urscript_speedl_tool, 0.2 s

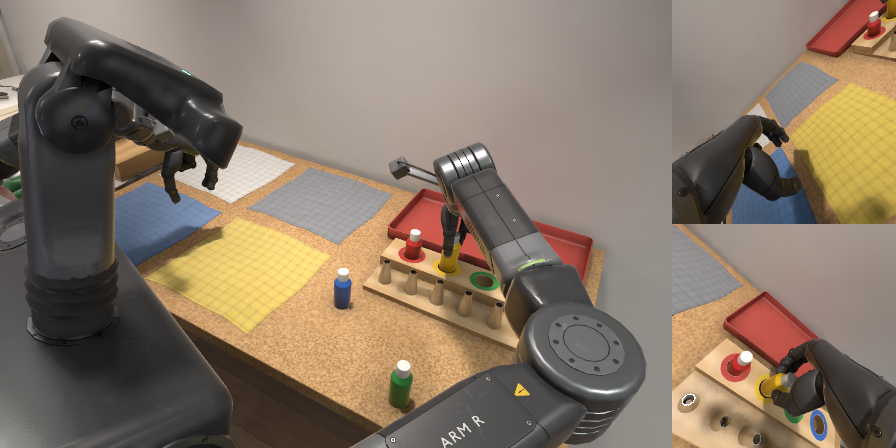R 221 492 669, 0 100 0, 46 0 89, 22, tips 15 28 124, 23 65 125, 6 65 125, -10 43 56, -22 42 51. L -255 441 754, -1 100 0, -64 0 -77, 56, tips 15 -12 124, 24 -82 125, 7 -83 125, -10 -40 66, -22 -40 59. Base. Camera 1380, 2 56 83, 100 -3 0

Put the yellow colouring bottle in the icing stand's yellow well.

speedl(in_tool([0.002, 0.000, 0.029, 0.00, 0.00, 0.00]), a=5) # right
rq_move(235) # right
set_thumb([0.000, 0.000, 0.000]) # right
set_index([0.000, 0.000, 0.000]) # right
set_middle([0.000, 0.000, 0.000]) # right
set_ring([0.000, 0.000, 0.000]) # right
set_little([0.000, 0.000, 0.000]) # right
speedl(in_tool([0.000, 0.000, 0.000, 0.00, 0.00, 0.00]), a=5) # left
rq_move(106) # left
set_thumb([0.000, 0.000, 0.000]) # left
set_index([0.000, 0.000, 0.000]) # left
set_middle([0.000, 0.000, 0.000]) # left
set_ring([0.000, 0.000, 0.000]) # left
set_little([0.000, 0.000, 0.000]) # left
set_base([0.000, 0.000, 0.00])
